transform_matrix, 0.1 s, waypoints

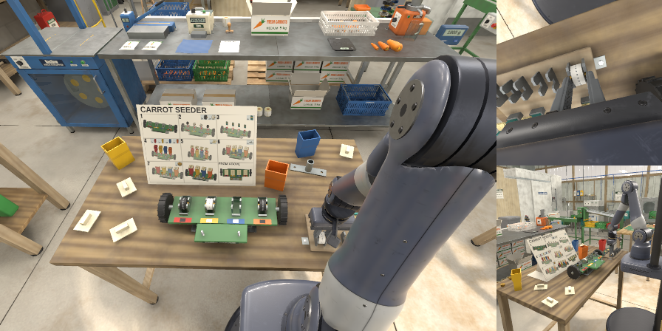R 312 -63 56, -1 0 -100, -2 100 0, 26. Base. Camera 18 156 716, 65 2 -76, 4 -100 0
matrix: -1.000 -0.018 -0.010 0.312 -0.018 1.000 0.001 -0.063 0.010 0.002 -1.000 0.056; gripper: 0.026
base: 0.000 0.000 0.000

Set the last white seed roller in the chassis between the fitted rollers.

matrix: -1.000 -0.017 -0.004 0.312 -0.017 1.000 0.004 -0.063 0.004 0.004 -1.000 0.056; gripper: 0.000
base: 0.000 0.000 -0.001
